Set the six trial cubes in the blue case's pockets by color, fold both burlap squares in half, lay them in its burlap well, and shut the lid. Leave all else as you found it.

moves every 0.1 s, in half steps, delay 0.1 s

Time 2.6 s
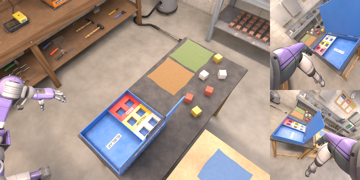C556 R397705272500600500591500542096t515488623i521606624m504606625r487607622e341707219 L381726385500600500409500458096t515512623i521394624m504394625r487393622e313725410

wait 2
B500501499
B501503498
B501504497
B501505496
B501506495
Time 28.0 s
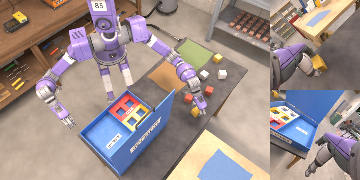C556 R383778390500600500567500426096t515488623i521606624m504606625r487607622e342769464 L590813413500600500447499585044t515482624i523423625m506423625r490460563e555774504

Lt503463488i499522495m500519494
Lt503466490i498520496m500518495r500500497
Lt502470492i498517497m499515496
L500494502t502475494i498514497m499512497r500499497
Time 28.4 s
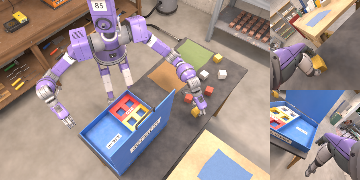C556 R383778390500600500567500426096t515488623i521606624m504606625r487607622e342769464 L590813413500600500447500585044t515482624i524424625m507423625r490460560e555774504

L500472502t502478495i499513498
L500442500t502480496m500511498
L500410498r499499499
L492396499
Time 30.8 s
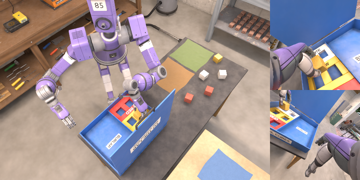C556 R383778390500600500567500426096t515488623i521606624m504606625r487607622e343769464 L489791400488599500429491570044t515483624i523424625m506424625r490457556e526773465

L471550494500498502500e501492494
L486546498e503502505
L498528500e503506507
L500510500500500502500e501504504
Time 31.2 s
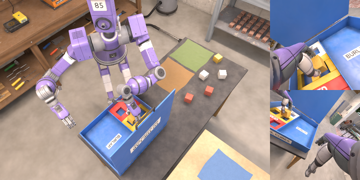C556 R383778390500600500567500426096t515488623i521606624m504606625r487607622e343769464 L481801398488599500428491569044t515483624i523424625m506424625r490457556e524771463

hold
hold
hold
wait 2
L495502503
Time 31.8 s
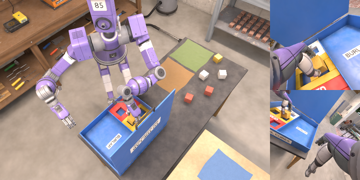C556 R383778390500600500567500426096t515488623i521606624m504606625r487607622e343769464 L481802398487599500428491569044t515483624i523424625m506424625r490457556e524772463

L493506505498500498500
L495508503
L498508502
L500508500i499514498
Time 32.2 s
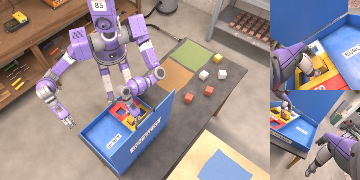C556 R383778390500600500567500426096t515488623i521606624m504606625r487607622e343769464 L480804399488599499428492569044t515483624i523424625m506424625r490457556e524773464

L500506500
L506502501
L512500500t502474494
L510504499
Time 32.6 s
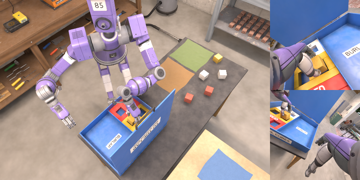C556 R383778390500600500567500426096t515488623i521606624m504606625r487607622e343769464 L481805399488599499428492569044t515483624i523424626m506424625r490457556e524773464

L502512500
L496520499501500492500
L492524499500500486500t501475494i499513497m499511497
L490524499501500482500
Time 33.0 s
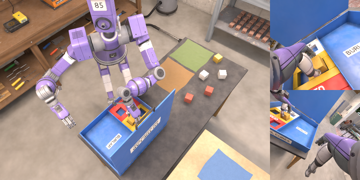C556 R383778390500600500567500426096t515488623i521606624m504606625r487607622e343769464 L481808399491600500428494569044t515484625i524424626m506424625r490457556e524774465

L490520501500500484500
L494510499499500490500
Lt502473494
hold
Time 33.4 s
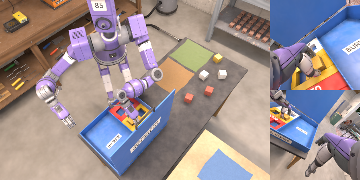C556 R383778390500600500567500426096t515488623i521606624m504606625r487607622e343769464 L480811398500600499427501569044t514483624i524424625m506424625r490457556e520774463

hold
L500502502t501486498i500507499m500506499
Lt500501500i500501500m500501500
Li500499500m500499500
Lt500502500i500499500m500499500
Lt500501500i500498500m500498500
Lt500502500i500497500m500497500
Lt500508500i500492500m500492500r500501504
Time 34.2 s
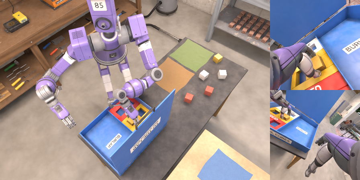C556 R383778390500600500567500426096t515488623i521606624m504606625r487607622e343769464 L479811399500600499428500569049t515486624i524422625m506422625r490457556e520774463

Lr500501505
Lt500505500r500501505
Lr500501505
Lr500501505
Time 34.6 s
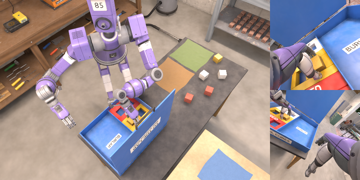C556 R383778390500600500567500426096t515488623i521606624m504606625r487607622e343769464 L479812399500600499428501569064t514493625i524414625m506414625r490458560e520774463

Lr500501504
hold
hold
L500470500
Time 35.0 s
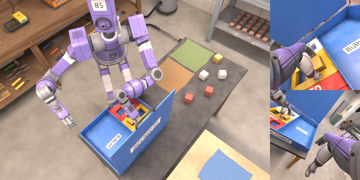C556 R383778390500600500567500426096t515488623i521606624m504606625r487607622e343769464 L479811399500600499428501569064t514493625i524414625m506414625r490459565e520774463

L500440500e507472479
L508416503e518454472
L523414509502498500500i500499500m500499500e541430472
L557438523502496500500e567438498
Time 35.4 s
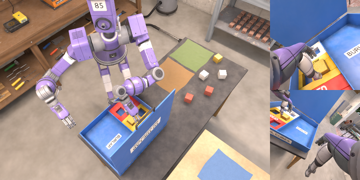C556 R383778390500600500567500426096t515488623i521606624m504606625r487607622e342769464 L480799399500600499427501569064t514493625i524414625m506414625r490459566e522770460

L589476538500494500500e591456528
L606500546500492500500e602460548
L607500544502492500500e601446553
L609498544502492500500e596446563
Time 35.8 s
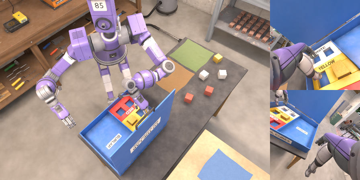C556 R383778390500600500567500426096t515488623i521606624m504606625r487607622e343769464 L499794407500600499424501565065t514493625i524413625m506413625r490459566e539759464

L606500546502492500500e582466575
L606500546502492500500e571478583
L608500546502492500500e564478588
L609502544500492500500e557478591
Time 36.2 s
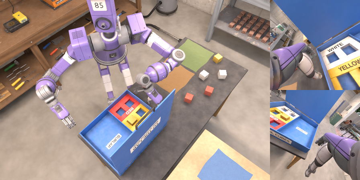C556 R383778390500600500567500426096t515488623i521606624m504606625r487607622e343769464 L521794416500600500421500561065t514493625i524413625m506413625r490459566e557750478

L607500544500492500500e549476592
L608500546500492500500e542472595
L604500546500492500500
L605500544500492500500
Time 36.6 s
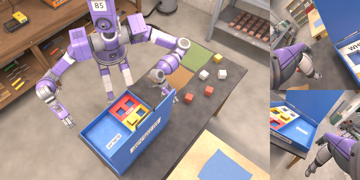C556 R383778390500600500567500426096t515488623i521606624m504606625r487607622e343769464 L543794425500600500418500557065t514493625i524413625m506413625r490459566e568745498

L609500544500492500500
L608500546500492500500
L608500546500492500500
L597508541500494500500
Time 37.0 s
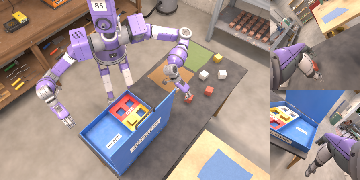C556 R383778390500600500567500426096t515488623i521606624m504606625r487607622e342769464 L566794434499600500414499552065t514493625i524413625m506413625r490459566e572739516

L586518535500494498500
L555534524
L528540512500498500500
L508528503
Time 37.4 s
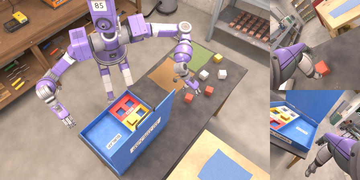C556 R383778390500600500567500426096t515488623i521606624m504606625r487607622e342769464 L581799441499600500413499549065t514493625i524413625m506413625r490459566e572735526

L502512500
hold
hold
hold
L498514500
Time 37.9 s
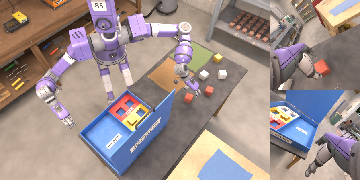C556 R383778390500600500567500426096t515488623i521606624m504606625r487607622e342769464 L582801441499600500413499549065t514493625i524413625m506413625r490459566e572736526

L498530500
L500540500500498500500
L502540500
L500538498
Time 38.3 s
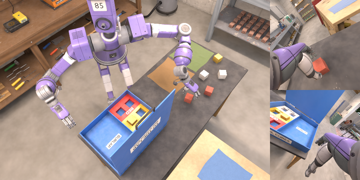C556 R383778390500600500567500426096t515488623i521606624m504606625r487607622e342769464 L581807441499600500412499548065t514493625i524413625m506413625r490459566e572738525

L500532500
L500518500
L500508500
hold
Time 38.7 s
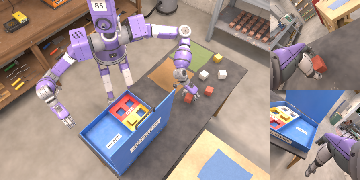C556 R383778390500600500567500426096t515488623i521606624m504606625r487607622e342769464 L581813441499600500412499548065t514493625i524413625m506413625r490459566e572740524

Lt501498500i500503500m500503500
Lt501492500i500508500m500508500
Lt500489500i500512500m500512500
Lt500489500i500511500m500511500
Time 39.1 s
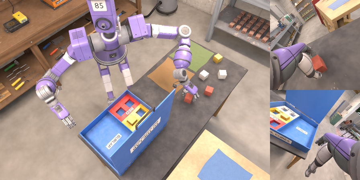C556 R383778390500600500567500426096t515488623i521606624m504606625r487607622e342769464 L581813441499600500412499548056t515489625i524418626m506418625r490459566e572740524

Lt500496500i500505500m500505500
Lt500495499i499503499m500503499
Lt502478496i499510498m500509497r500500498
Lt503463489i498518496m500516494r500500497
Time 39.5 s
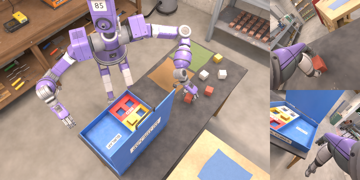C556 R383778390500600500567500426096t515488623i521606624m504606625r487607622e342769464 L581813441499600500412499548047t515485625i524424625m506424625r490459566e572740524

Lt504460487i498520495m500518494
Lt504460487i498522495m499520494r500500497
Lt503462488i498521495r500500497
Lt503465490i498520496m499518495
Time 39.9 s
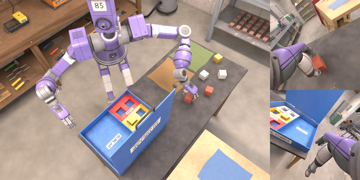C556 R383778390500600500567500426096t515488623i521606624m504606625r487607622e342769464 L581813441499600500412499548044t515483624i524424625m506424625r490459562e572740524

Lt502469492i498517497m500516496r500499497
L500494500t502475494i499514497m500513496
L500472500t501478496i499512498m500511497r500499497
L500442500t501481496i499511498m499510497
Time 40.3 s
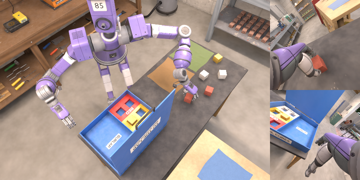C556 R383778390500600500567500426096t515488623i521606624m504606625r487607622e342769464 L581812441499600500412499548044t515484624i524424625m506424625r490458558e572740524

L498412500t501482497i499510499m499509498r500499498
L492396499t501483497i499509499
L461414492502502502500t502479496i499511498m500510497r500499499
L423446485502504502500t502476495i499512498m500511497e502496474
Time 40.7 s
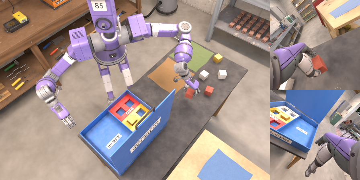C556 R383778390500600500567500426096t515488623i521606624m504606625r487607622e342769464 L580794440499600500412500548045t515484624i524424626m506424626r490457556e572736527

L398480479500506502500m500512497
L388492475499508504500t502475494i499513497
L388500477499508504500
L390498476499506504500
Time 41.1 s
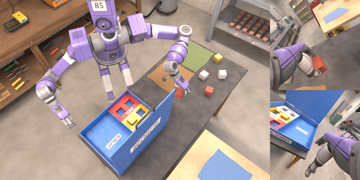C556 R383778390500600500567500426096t515488623i521606624m504606625r487607622e342769464 L559790436497600500415498552044t515484624i524425626m506425626r490457556e572737520

L390500478499506504500
L388500477499508504500m500512496e480530418
L390500478501508504500e474528413
L388498475499506504500e465530408
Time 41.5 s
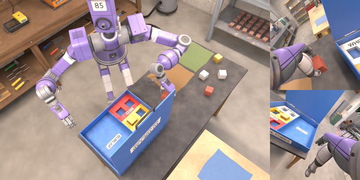C556 R383778390500600500567500426096t515488623i521606624m504606625r487607622e342769464 L536790432495600499417496556044t515484624i524425625m507425625r490457556e569744504

L388500477499506504500t502474494e458528405
L386498475499508504500e454508402
L388500477501508504500e452484402
L386496475499508504500e444466399
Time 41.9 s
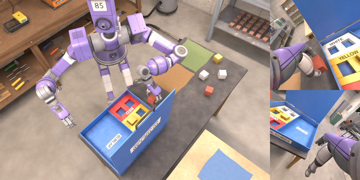C556 R383778390500600500567500426096t515488623i521606624m504606625r487607622e342769464 L513790427493600500420494560044t515484624i524425625m507425625r490457556e561749485

L386498477499508504500e438458402
L388498477499506504500e429452407
L390498478499506504500e422446414
L390500478499508504500e415442421
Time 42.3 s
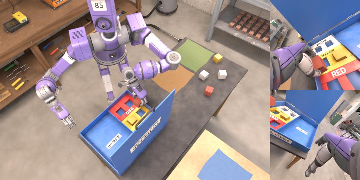C556 R383778390500600500567500426096t515488623i521606624m504606625r487607622e343769464 L489790422490600500423493564044t515484624i524425625m507425625r490457556e548741464

L388502477499508504500e407446430
L396508478501506504500e413474447
L419524484499504504500e428504465
L445542490499504504500e450526480
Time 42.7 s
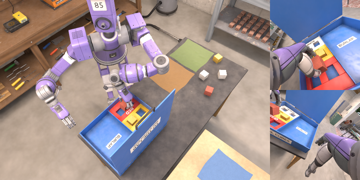C556 R383778390500600500567500426096t515488623i521606624m504606625r487607622e343769464 L467792418488599500427491567044t515484624i524425625m507425625r490457556e529732450

L471548494e473530492
L486548496e484530498
L496528499e494516499
Lt503474494
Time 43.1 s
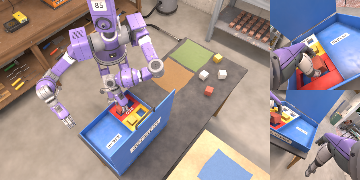C556 R383778390500600500567500426096t515488623i521606624m504606625r487607622e343769464 L461802417487599500428490568044t515484624i524425625m507425625r490457556e521737447

L500498500
hold
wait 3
L500502502
L497508504
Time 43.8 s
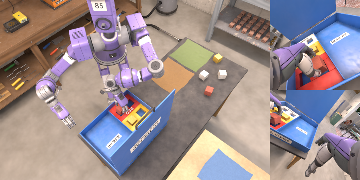C556 R383778390500600500567500426096t515488623i521606624m504606625r487607622e342769464 L461802417487599500428490569044t516484624i524425625m507425625r490457556e521738447

L495510503
L498510500
L500506500
L502504500
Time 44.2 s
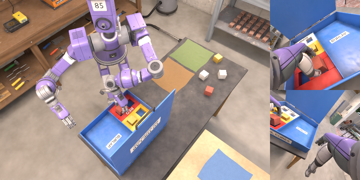C556 R383778390500600500567500426096t515488623i521606624m504606625r487607622e342769464 L460804417487599500428490569044t516484624i524425625m507425625r490457556e521739447

L506502501
L510502499
L508506501
L502512500498500498500
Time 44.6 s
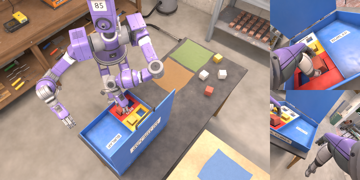C556 R383778390500600500567500426096t515488623i521606624m504606625r487607622e342769464 L461805417487599500428490569044t516484624i524425625m507425625r490457556e522740448

L496518499499500492500
L492522499500500486500
L488524498500500484500
L488520498500500484500
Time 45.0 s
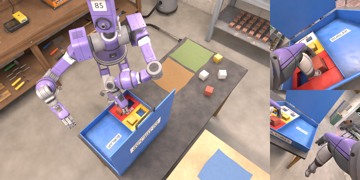C556 R383778390500600500567500426096t515488623i521606624m504606625r487607622e342769464 L461809417492600500428494569044t516484624i524425625m507425625r490457556e518741447

L492510501501500490500t503473494m499513496
L498502502
hold
hold
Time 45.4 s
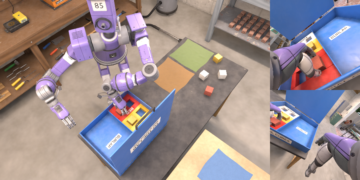C556 R383778390500600500567500426096t515488623i521606624m504606625r487607622e342769464 L459811417500600500427499569044t516484624i524425625m507425625r490457556e513743446

L500502500t501486498i499507499m499506498
Lt499500500i501500500m500500501
Lt500501500i500499500m500499500
Lt500501500i500498500m500498500
Lt500501500i500498500m500498500
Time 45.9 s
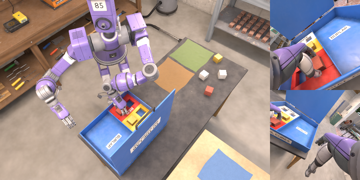C556 R383778390500600500567500426096t515488623i521606624m504606625r487607622e342769464 L460811417499600500427499569048t516487624i525424625m506424626r490457556e513743446

Lt500502500i500497500m500497500
Lt500507500i500492500m500492500r500501504
Lt499506500i499492500m500492500r500501505
Lt499504500m500494500r500501505
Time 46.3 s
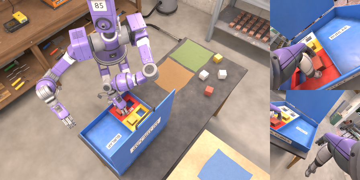C556 R383778390500600500567500426096t515488623i521606624m504606625r487607622e342769464 L460812417499600500427499569058t516491624i524418625m506418625r490458558e513743446

Lr500501505
Lr500501505
Lr500501504
hold
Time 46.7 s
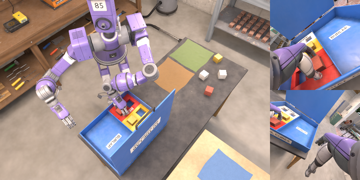C556 R383778390500600500567500426096t515488623i521606624m504606625r487607622e343769464 L460812417499600500427499569064t515493624i524414625m506414625r490459564e513743446

hold
L500472500e501478496
L500442500t500499500
L506416501e513446496
L518412505t500501500i500499500m500499500e520426499
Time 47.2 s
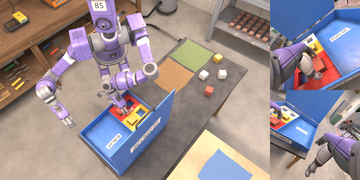C556 R383778390500600500567500426096t515488623i521606624m504606625r487607622e343769464 L459806417499600500427499569064t515493624i524414625m506414625r490460566e513739445

L553438514e549434511
L588476521500502500500i500499500m500499500e583458528
L607500528m500499500e593460540
L611500529500502498500e598460551
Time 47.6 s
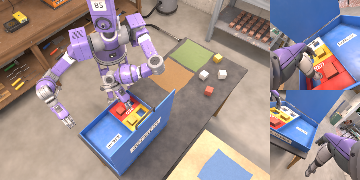C556 R383779390500600500567500426096t515488623i521606624m504606625r487607622e343769464 L469794420499600500428499569066t515494624i524413625m506413625r490460566e524727447

L609500528500502498500e596472561
L611502529e597482571
L607502528502502500500e593484581
L607500530502504500500e591498594
